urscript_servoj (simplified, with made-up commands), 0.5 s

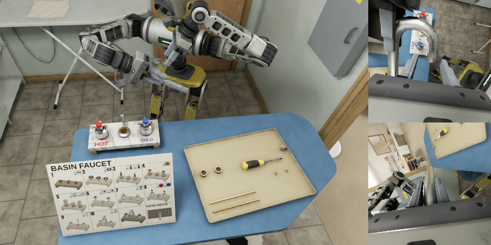R joints 102 11 -74 61 -37 78 34, 443 108 409, -35 80 -49, 20 -45 -87, 25. L joints 127 47 -76 107 -54 88 8, 350 97 437, 21 -45 -87, -91 -42 0, 50. Torso joints 432. Base. Camera 1108 427 1040, -61 -20 -76, -36 93 5
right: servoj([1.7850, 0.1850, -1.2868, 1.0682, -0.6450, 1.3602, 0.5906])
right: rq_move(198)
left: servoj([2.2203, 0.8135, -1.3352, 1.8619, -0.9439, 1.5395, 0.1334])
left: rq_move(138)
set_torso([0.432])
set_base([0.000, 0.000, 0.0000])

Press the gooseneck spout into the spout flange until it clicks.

right: servoj([1.7776, 0.1365, -1.2637, 0.9590, -0.7113, 1.5414, 0.2347])
right: rq_move(222)
left: servoj([2.1845, 1.0070, -1.4271, 1.8935, -1.1067, 1.5517, 0.1970])
set_base([0.000, 0.000, -0.0004])
